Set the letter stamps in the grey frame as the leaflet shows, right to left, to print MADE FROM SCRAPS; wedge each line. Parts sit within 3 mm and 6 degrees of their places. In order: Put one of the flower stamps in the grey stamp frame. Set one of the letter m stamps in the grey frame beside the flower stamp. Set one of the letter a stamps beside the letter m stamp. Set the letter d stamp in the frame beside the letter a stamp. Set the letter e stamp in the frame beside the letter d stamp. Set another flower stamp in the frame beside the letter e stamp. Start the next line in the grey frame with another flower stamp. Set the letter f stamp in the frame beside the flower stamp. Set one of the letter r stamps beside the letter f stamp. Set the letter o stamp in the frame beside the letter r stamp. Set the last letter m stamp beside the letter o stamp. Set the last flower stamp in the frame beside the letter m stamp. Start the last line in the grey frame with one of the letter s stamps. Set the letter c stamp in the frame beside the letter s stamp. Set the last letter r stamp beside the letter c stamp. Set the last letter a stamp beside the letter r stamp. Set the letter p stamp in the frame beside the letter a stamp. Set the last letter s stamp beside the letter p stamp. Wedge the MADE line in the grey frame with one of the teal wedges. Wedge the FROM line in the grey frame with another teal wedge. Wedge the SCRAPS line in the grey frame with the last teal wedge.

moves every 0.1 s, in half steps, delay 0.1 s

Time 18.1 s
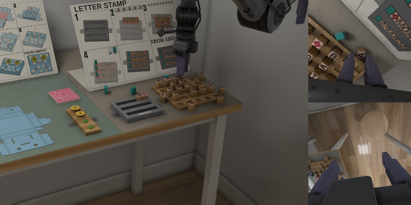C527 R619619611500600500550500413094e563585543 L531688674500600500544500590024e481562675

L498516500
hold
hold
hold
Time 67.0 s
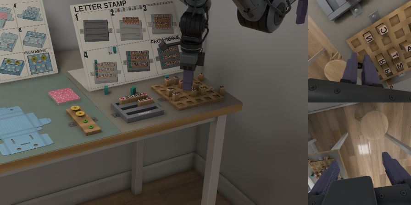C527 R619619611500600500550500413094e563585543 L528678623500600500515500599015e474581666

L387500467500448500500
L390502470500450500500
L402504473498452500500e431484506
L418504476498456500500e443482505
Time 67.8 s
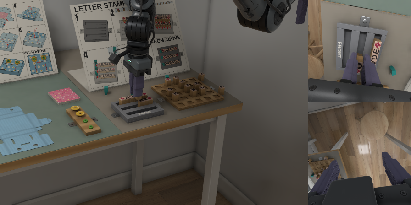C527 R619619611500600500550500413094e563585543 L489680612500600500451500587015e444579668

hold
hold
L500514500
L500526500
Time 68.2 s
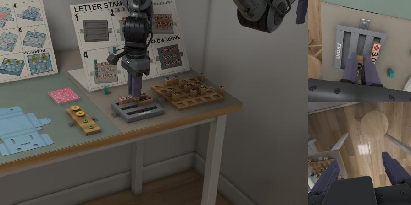C527 R619619611500600500550500413094e563585543 L489680612500600500450500587015e444579668

L500528498
L502524500
L502520502
L502518500
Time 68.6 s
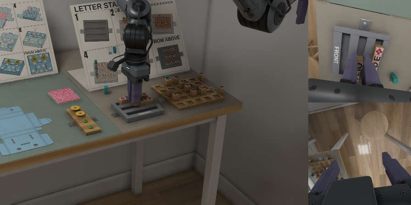C527 R619619611500600500550500413094e563585543 L489686612500600500450500587015e445581666

L502516500
L502512500
L500506500
hold
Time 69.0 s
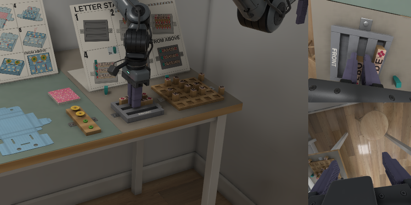C527 R619619611500600500550500413094e563585543 L489689612500600500450500587015e445582665

hold
L500504500500498500510
L500504500500498500509
hold
hold
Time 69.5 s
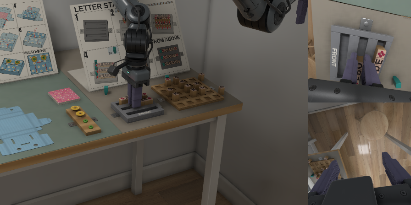C527 R619619611500600500550500413094e563585543 L489689612500600500450500586015e445582665

hold
hold
L500490500
L500472500
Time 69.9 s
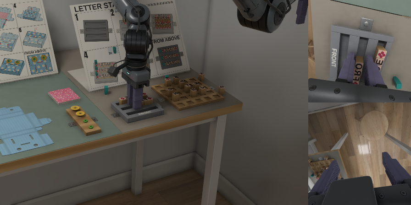C527 R619619611500600500550500413094e563585543 L489690612500600500450500586024e445582665

L506466505500506500500
L517470512500516500500
L534478523500530500500
L551488537500546500500e541490514
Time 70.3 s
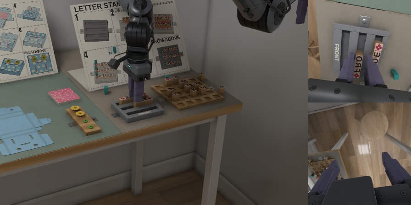C527 R619619611500600500550500413094e563585543 L491684613500600500455500589024e445580667

L572494549500562502500
L589498561500572502500
L596500567500574500500
L596500567500574500500
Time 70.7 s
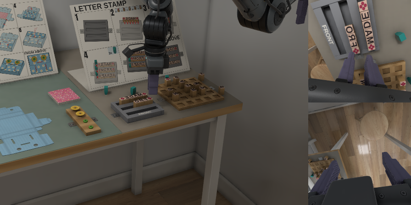C527 R619619611500600500550500413094e563586543 L506682624500600500498500600024e456578670

L598500568500576500500
L598500568500576500500e574482501
L590500563500574500500
L579502556500570500500
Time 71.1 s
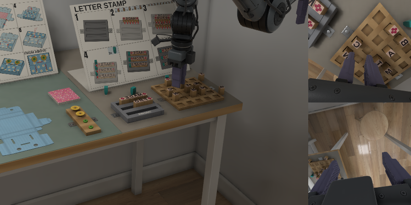C527 R619619611500600500550500413094e563585543 L528682639500600500554500584024e471575671

L558508542500556500500
L540510528502540498500
L523510516502524498500
hold
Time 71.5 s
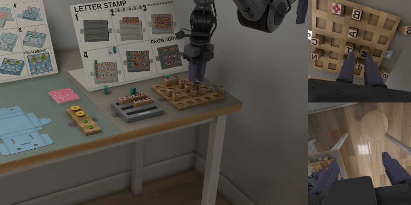C527 R619619611500600500550500413094e563585543 L542683649500600500584500554024e483574669

hold
L500500500500500500500
hold
hold
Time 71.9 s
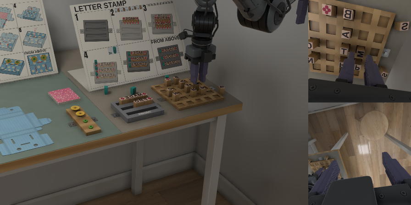C527 R619619611500600500550500413094e563585543 L543684649500600500587500550024e484574668

L500506500
L500516498
L500524498
L500526500500500500484
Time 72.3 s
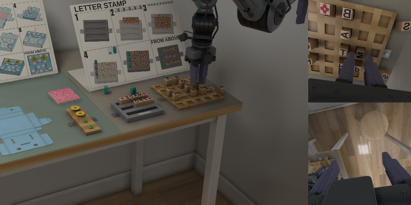C527 R619619611500600500550500413094e563585543 L543686649500600500587500550024e484574668

L500516500
hold
hold
hold
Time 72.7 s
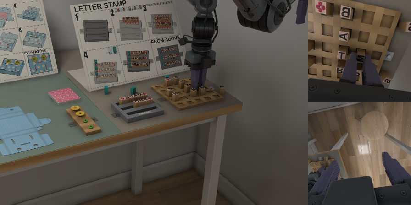C527 R619619611500600500550500413094e563585543 L543689649500600500587500550016e485576666

hold
L500498500
L500488500
L500476500
L496464500500504500500
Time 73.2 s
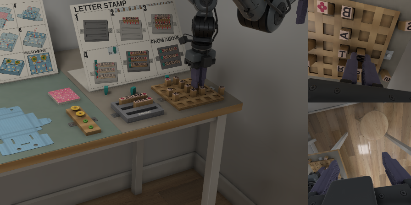C527 R619619611500600500550500413094e563585543 L543687649500600500587500550015e485576667

L488458495500510500500
L473464483500524502500
L457476470500540502500
L434490454500554500500e468482519
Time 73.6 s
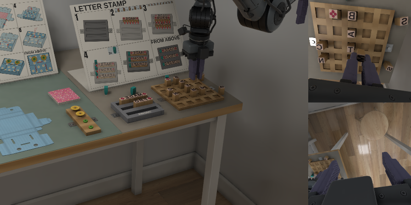C527 R619619611500600500550500413094e563585543 L539679646500600500593500537015e481572670

L417498444498562500500
L410500437498566500500
L408500437500568500500
L406502435500568500500
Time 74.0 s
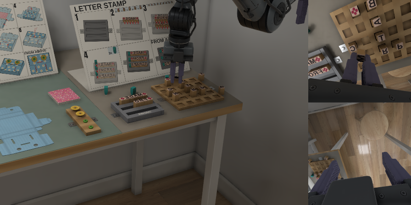C527 R619619611500600500550500413094e563585543 L520678634500600500599500489015e473569674

L408502435500566500500
L408500437500566500500e476500502
L410500437498566502500
L421502446498562500500
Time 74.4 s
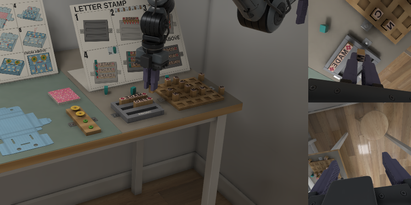C527 R619619611500600500550500413094e563585543 L499678619500600500581500441015e465569675

L432506453500556500500
L451508467500542500500
L472510479500528500500
L485506491500514500500
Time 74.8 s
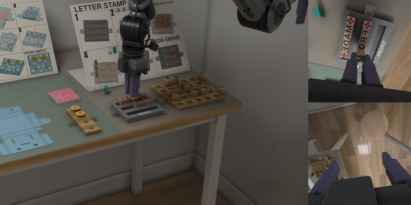C527 R619619611500600500550500413094e563585543 L486680610500600500554500416015e462571674

hold
hold
hold
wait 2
L500514502
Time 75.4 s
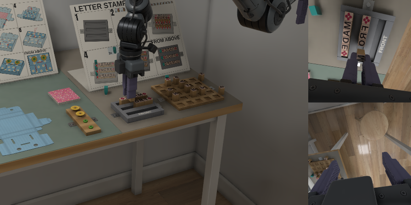C527 R619619611500600500550500413094e563585543 L485680609500600500550500414015e461571674

L500526502
L500526498
L502522500
L500520500
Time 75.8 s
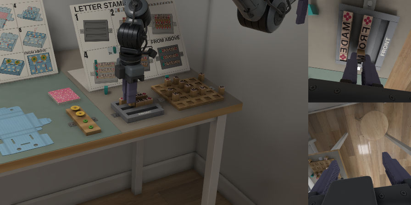C527 R619619611500600500550500413094e563585543 L485685609500600500550500414015e462573673

L500518500
L502516500
L502512500
L500506500
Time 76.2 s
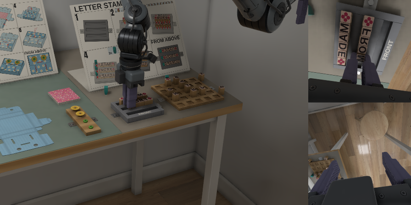C527 R619619611500600500550500413094e563585543 L485689610500600500550500414015e463575672

hold
hold
L500502500500500500510
L500502500500500500509
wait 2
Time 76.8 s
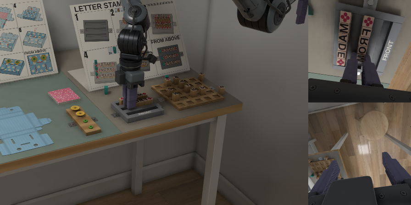C527 R619619611500600500550500413094e563585543 L485689610500600500550500414015e463575671

hold
hold
L500490500
L500474500e503486508
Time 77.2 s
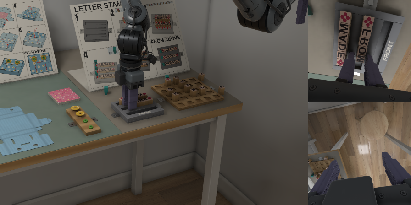C527 R619619611500600500550500413094e563585543 L485689610500600500550500414024e463576671

L503468506
L509470515
L517478528
L528488545
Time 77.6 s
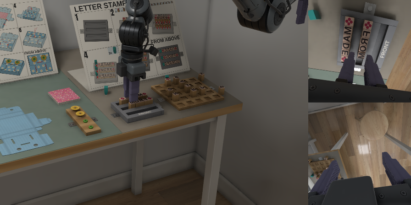C527 R619619611500600500550500413094e563586543 L487683612500600500550500414024e462572674

L540494564
L549498577
L554500583
L556500584
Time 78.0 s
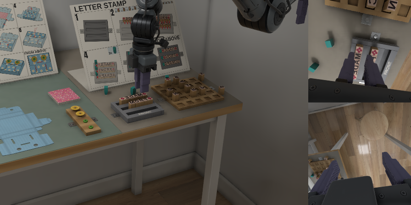C527 R619619611500600500550500413094e563586543 L498682629500600500550500414024e461564677

L556500586
L554500585e520480506
L551500579
L544504568
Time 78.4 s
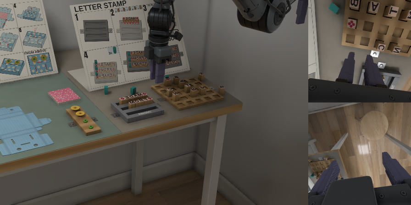C527 R619619611500600500550500413094e563585543 L508682646500600500550500414024e464561678

L533508551
L523510534
L512510519
hold
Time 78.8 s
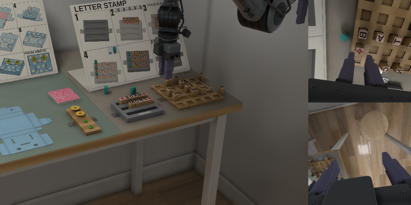C527 R619619611500600500550500413094e563585543 L515683656500600500550500414024e467560678

L502502500
hold
hold
L498508500
L498516500
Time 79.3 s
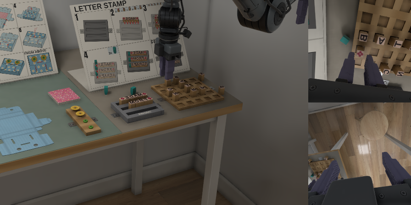C527 R619619611500600500550500413094e563585543 L515684656500600500550500414024e468561678

L500522500
L502524500500500500484
L500516500
hold
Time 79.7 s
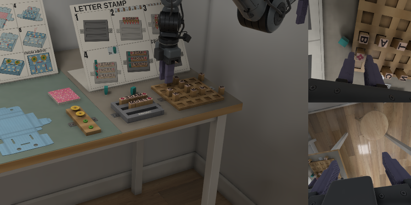C527 R619619611500600500550500413094e563585543 L515688656500600500550500414024e469563677

hold
hold
hold
L500498500
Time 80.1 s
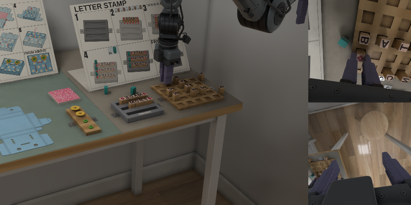C527 R619619611500600500550500413094e563585543 L515689656500600500550500414015e469563677

L500488500
L500476500
L498464496
L493458489
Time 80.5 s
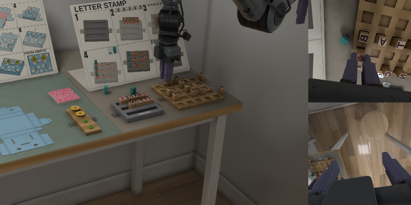C527 R619619611500600500550500413094e563585543 L515685656500600500550500414015e468562678

L482464474
L468476455
L452490431
L442498416e486508497
